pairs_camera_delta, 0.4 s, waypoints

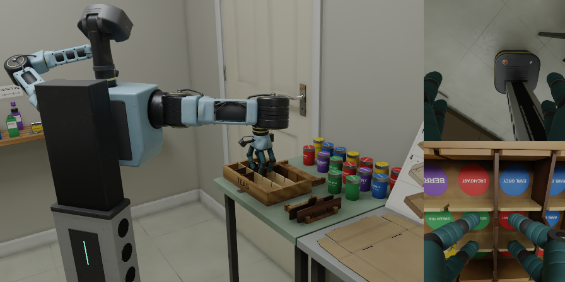R 182 98 1544, 4 94 35, -48 -29 83, 30, tips 19 -23 131, 19 23 131, -19 23 131, -19 -27 131. L -414 -147 1668, 7 95 31, 93 6 -37, 112, tips 19 66 131, 19 -66 131, -19 -66 131, -19 66 131. Base. Camera 649, -7 -95 -31

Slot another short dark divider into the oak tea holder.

R: position x=-1 y=-7 z=-2 rotation rx=-0.1 ry=-0.2 rz=+0.8 grip=-1 thumb thumb_x=+0 thumb_y=+0 thumb_z=+0 index index_x=+0 index_y=+0 index_z=+0 middle middle_x=+0 middle_y=+0 middle_z=+0 ring ring_x=+0 ring_y=+4 ring_z=+1 | L: position x=+0 y=+0 z=+0 rotation rx=+0.0 ry=+0.0 rz=-0.1 | base forward=+0 left=+0 turn_left=+0.1
